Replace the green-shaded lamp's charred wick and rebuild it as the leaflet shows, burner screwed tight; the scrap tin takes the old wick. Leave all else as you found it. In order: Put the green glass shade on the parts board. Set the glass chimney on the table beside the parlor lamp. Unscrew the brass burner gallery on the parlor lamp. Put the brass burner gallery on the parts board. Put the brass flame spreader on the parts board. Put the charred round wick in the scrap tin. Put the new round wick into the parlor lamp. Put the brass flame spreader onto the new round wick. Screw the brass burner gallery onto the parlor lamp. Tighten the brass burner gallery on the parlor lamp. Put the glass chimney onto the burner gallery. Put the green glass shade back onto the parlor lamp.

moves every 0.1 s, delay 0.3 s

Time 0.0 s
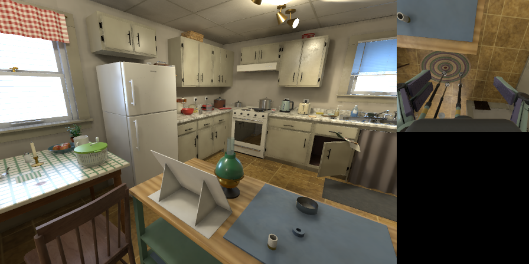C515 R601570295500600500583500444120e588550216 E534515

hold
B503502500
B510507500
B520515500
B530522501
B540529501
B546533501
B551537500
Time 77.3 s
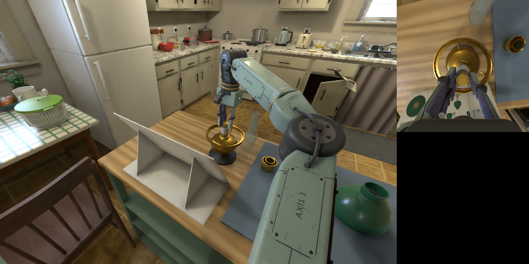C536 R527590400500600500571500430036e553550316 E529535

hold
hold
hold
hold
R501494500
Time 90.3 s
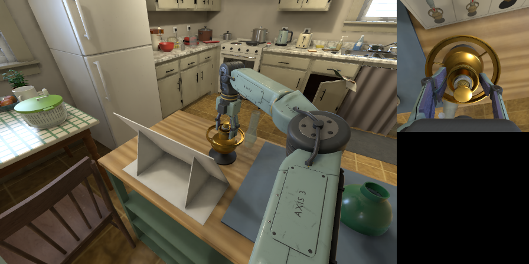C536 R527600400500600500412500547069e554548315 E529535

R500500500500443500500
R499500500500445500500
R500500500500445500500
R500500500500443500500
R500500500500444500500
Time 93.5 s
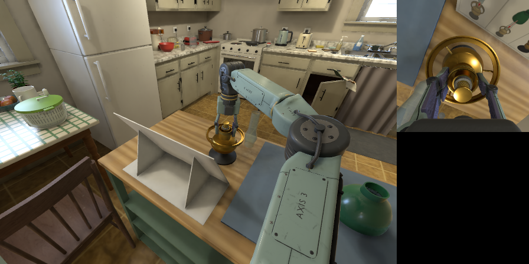C536 R527600400500600500404500529057e555549315 E529535

R501501501500557500500
R501501501500557500500
R501501500500556500500
R500501500500557500500
R500501500500556500500
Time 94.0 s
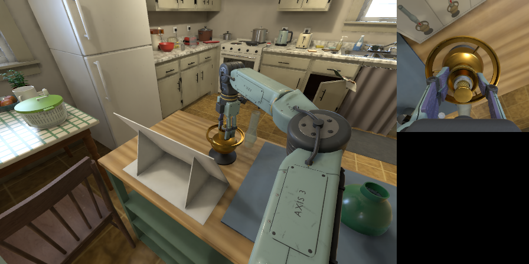C536 R527600400500600500474500597057e554546314 E529535

R500501500500556500500
R501501500500544500500
R501500500500522500500
hold
hold
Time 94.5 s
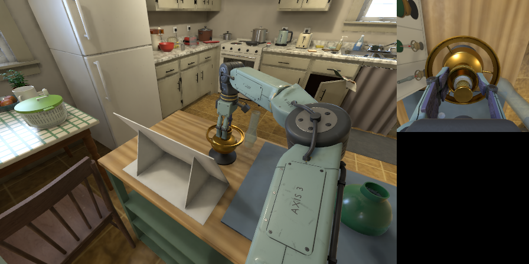C536 R527600401500600500569500573057e552542314 E529535

R500500500500500500512
hold
hold
hold
R500500500500496500500
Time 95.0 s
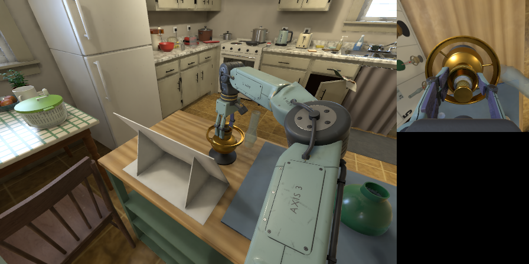C536 R527600400500600500576500565064e552542313 E529535

R500500500500477500500
R500500500500457500500
R500501500500446500500
R500500500500443500500
R500500500500443500500
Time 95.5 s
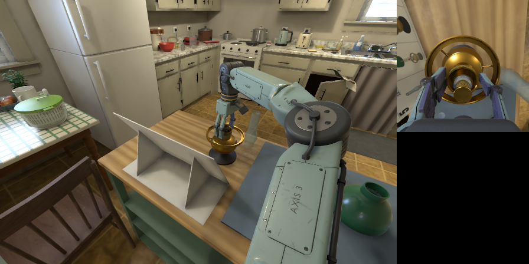C536 R527600400500600500560500580069e553543314 E529535

R500500500500443500500
R500500500500444500500
R500500500500443500500
R500500500500444500500
R500500500500443500500
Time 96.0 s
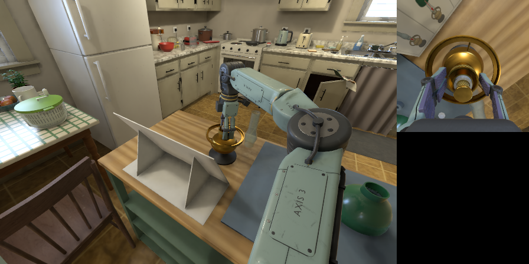C536 R527600400500600500454500589069e554547314 E529535

R500501500500443500500
R500500500500444500500
R500500500500444500500
R499500500500444500500
R500500500500443500500
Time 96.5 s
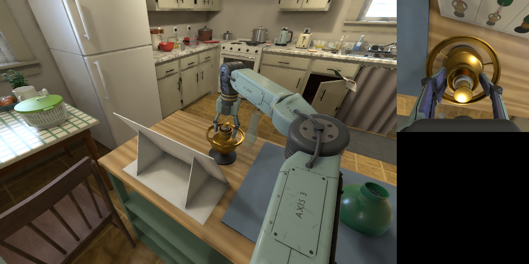C536 R527600400500600500402500517069e555550315 E529535

R500500500500444500500
R500500500500443500500
R500500500500447500500
R500500500500467500500
R500500500500487500500
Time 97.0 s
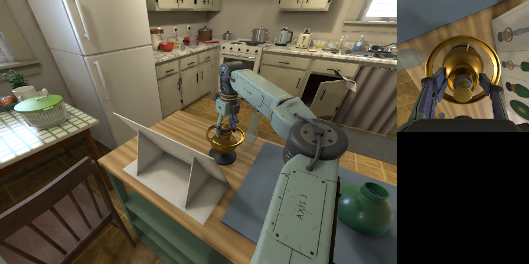C536 R527600400500600500434500425069e556553316 E529535

hold
R500500500500500500500
hold
R500500500500500500483
hold
hold
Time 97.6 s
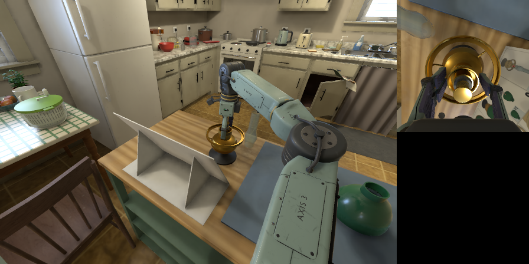C536 R527600400500600500469500405069e556554316 E529535

hold
hold
hold
R500500501500504500494
R500501501500521500500
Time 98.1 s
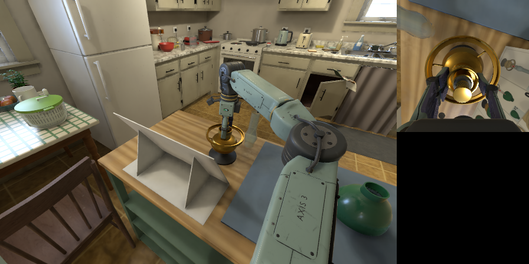C536 R527600400500600500469500405057e556554316 E529535

R500501501500540500500
R500502501500551500500
R500502501500553500500
R500502501500554500500
R500502501500553499500
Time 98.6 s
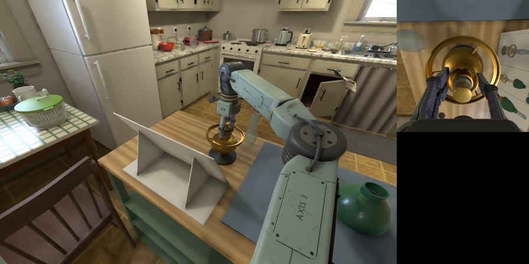C536 R527600400500600500422500437057e556553316 E529535

R501502501500553499500
R501502500500553500500
R501502500500553499500
R500502500500554499500
R500502500500553500500
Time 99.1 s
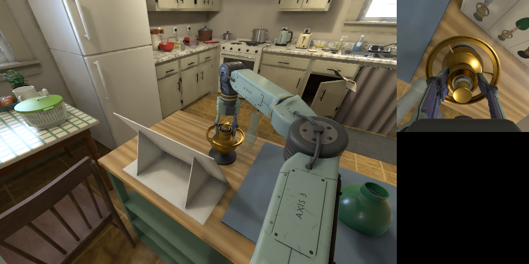C536 R527600400500600500402500518057e555550315 E529535

R500502500500554500500
R501502500500553500500
R500502500500553500500
R500502500500553500500
R500502500500552500500
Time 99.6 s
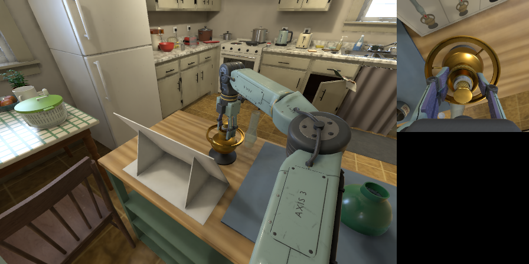C536 R527601401500600500459500591057e554547315 E529535

R500502500500549500500
R500502500500543500500
R500501500500537500500
R500501500500531500500
R500501500500525500500
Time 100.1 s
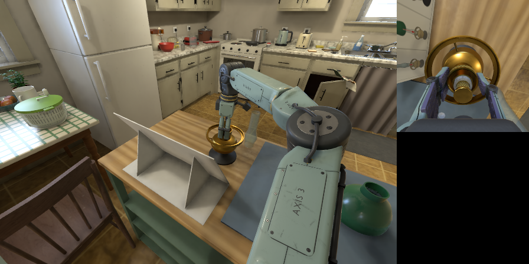C536 R527601401500600500544500590057e553544314 E529535

R499501501500519500500
R500500501500513500500
hold
hold
R500500500500501500514
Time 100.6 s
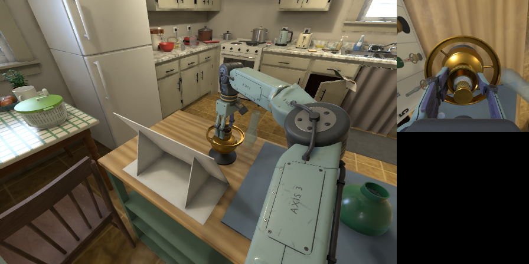C536 R527601401500600500575500566058e552543314 E529535

hold
hold
hold
hold
hold
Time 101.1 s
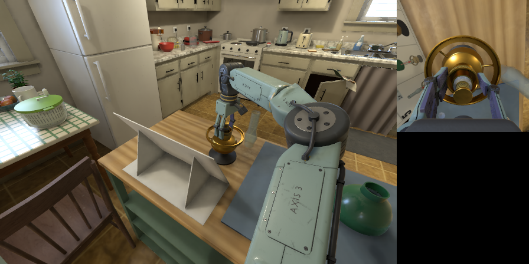C536 R527601401500600500576500565070e552543314 E529535

R500498500
R500488500
R500475500
R500460500
R500453500500497500500
R504461501501481499500
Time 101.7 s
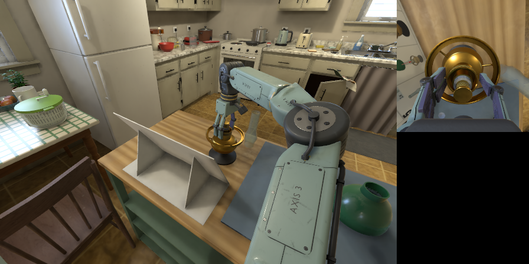C536 R527598400500600500576500565072e551541313 E529535

R508479503502464497500
R511492504503453496500e507506499
R511498505503450496500
R512499505503448495500
R511499505502447493500
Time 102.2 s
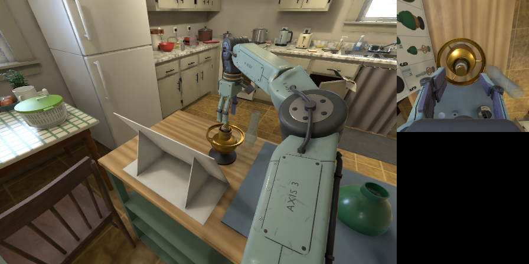C536 R529580401502600503549497587072e548537313 E529535

R511499504502448492500
R512498504501447492500
R512498504500449491500
R511499505500448490500
R511499505500448489500
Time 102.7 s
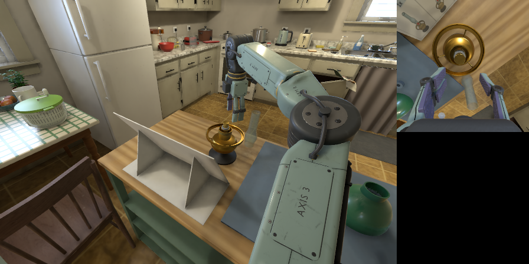C536 R536579404507599512449494586072e553539311 E529535

R512499504499448489500
R512499504498450488500
R512499504498449487500
R511499504497449486500
R512499504497448485500
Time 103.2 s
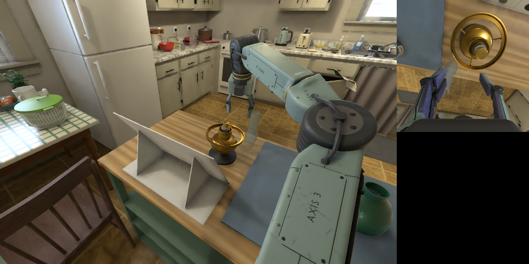C536 R541579406512598519402508519072e557540309 E529535

R511500505497449484500e509508497
R511500505496450483500e510512497
R511501504495452483500
R512500504495451482500
R511501504494452482500
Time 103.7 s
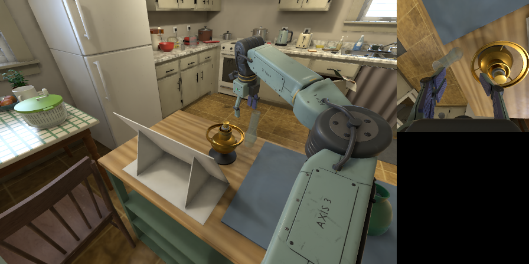C536 R547578408516595527431531434072e561543307 E529535

R512502504494451480500
R512502505493451479500
R512502504493452479500
R511501504493454479500
R511501504493456479500
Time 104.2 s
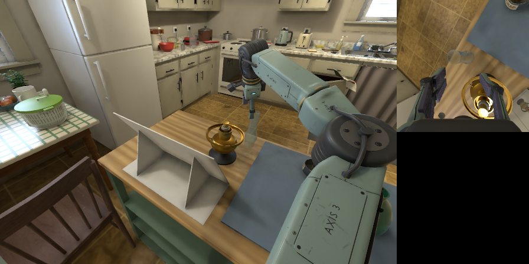C536 R554579410521592534518531407072e565544305 E529535

R508501504494466483500
R506502502496478489500
R503502501498489494500
hold
R499500500
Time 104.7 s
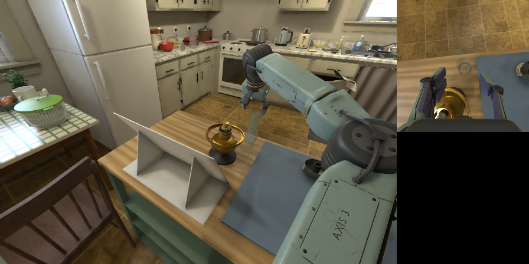C536 R559580413525588540582503443072e567545302 E529535

hold
hold
hold
R502508503500500500488
R504517507
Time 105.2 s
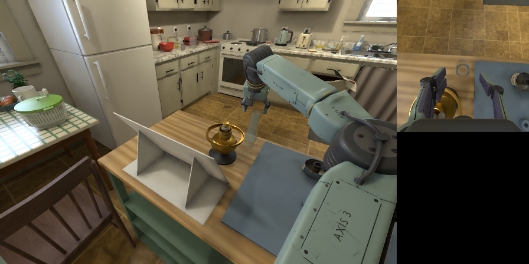C536 R559580413525588541585500448072e567545302 E529535

R507527511
R508531513
R509535513
R508533513
R507525510
R504516506
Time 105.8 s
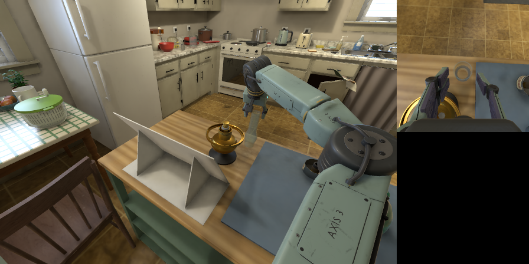C536 R562594418525588540585499448060e567552306 E529535

R502507503
hold
hold
hold
R500499500500500500472
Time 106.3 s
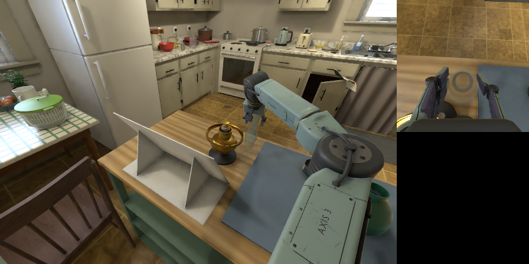C536 R564601421525588541585500448060e567556308 E529535

hold
hold
hold
hold
hold
hold
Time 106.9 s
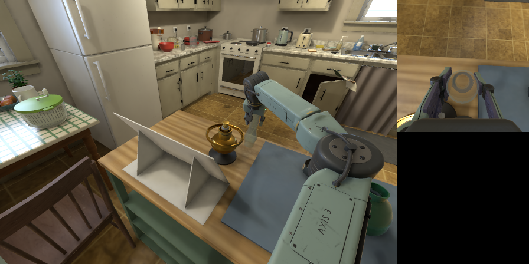C536 R564601421525588541585500448040e567556308 E529535

hold
R500494500500500500490
R500482500
R498466499
R495452498500498501500
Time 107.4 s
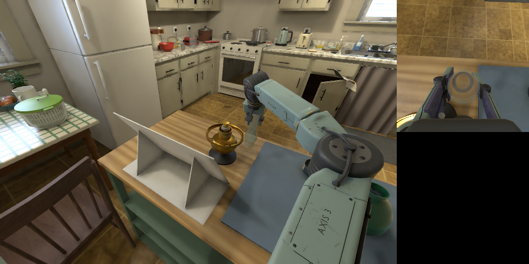C536 R564601421525588541585499448039e567556308 E529535

R491444496500495500500
R487445493500493500500
R481448490500491500500
R476451488500488500500e497486495
R470454485500484500500e500492495
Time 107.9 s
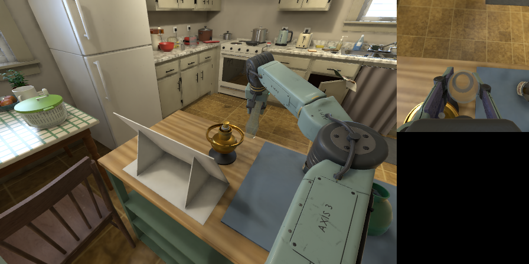C536 R562580420523588542588500452039e563545307 E529535

R466461482500482500500e502494494
R463469481500481500500e504500496
R463477481500481500500e505503497
R463485481499480500500
R464492481499481500500
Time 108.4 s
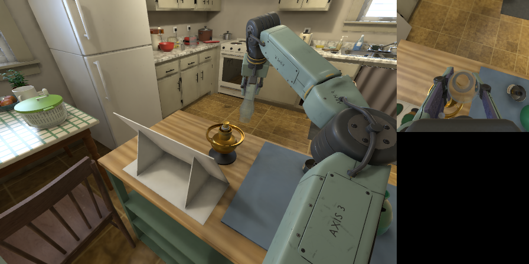C536 R547556412512588547597500476039e563540304 E529535

R468496483500484501500
R477499488500488501500
R488500494499493500500
R495501498499497500500
hold
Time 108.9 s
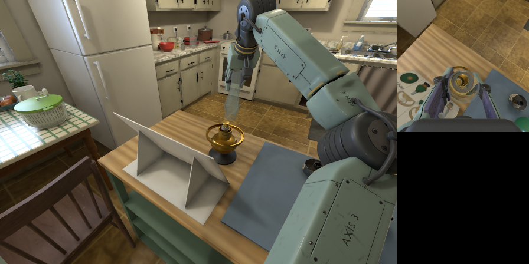C536 R529550403496587548600500508039e566541302 E529535

hold
hold
R500509500
R500518500
R500525500
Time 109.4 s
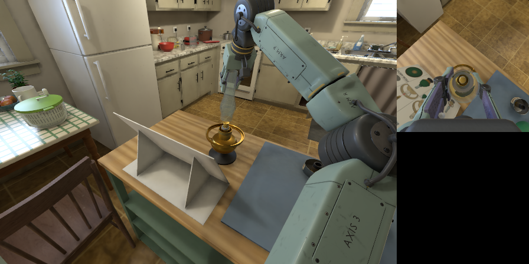C536 R527550402494588547599500513039e565541302 E529535

R500524500
R500522500
R500518500
R500514500
R500511500
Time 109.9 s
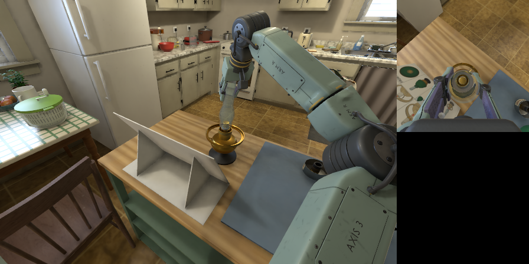C536 R527561402494588547599500512039e569547301 E529535

R500510500
R500509500
R500505500
hold
hold
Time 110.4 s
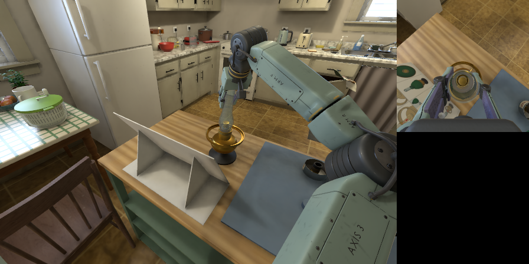C536 R527567402494588547599500512039e571550301 E529535

R501502500500500500537
hold
hold
hold
hold
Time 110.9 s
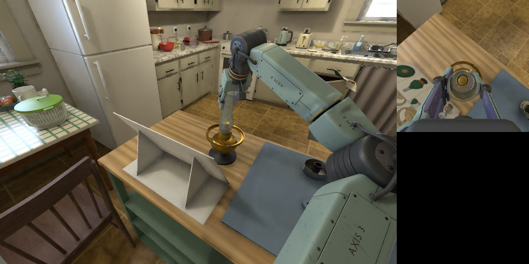C536 R527568402494588548599500513046e572551301 E529535

hold
hold
hold
R500498500
R500487500
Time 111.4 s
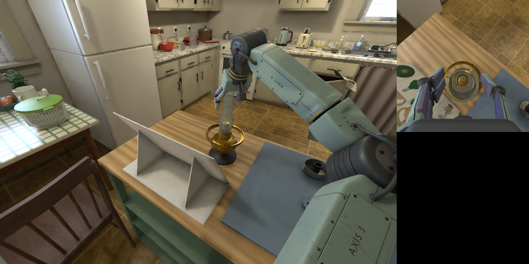C536 R527568402494588548599500513076e572550301 E529535

R500473500
R500458499
R504452496500501500500
R518461485501504500500
R532476474502506501500e518494476
R543492467503508501500e530505466
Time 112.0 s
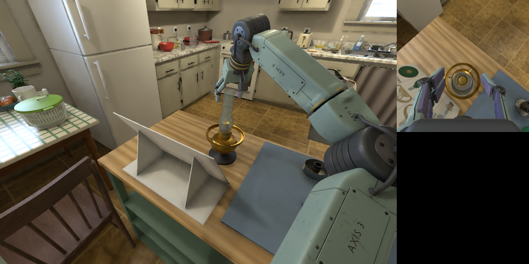C536 R527555402494588548599500512076e567542301 E529535

R544503465503509500500e533510461
R544513464502509500500
R543518464502508500500
R544522465502508500500
R543523466502508500500
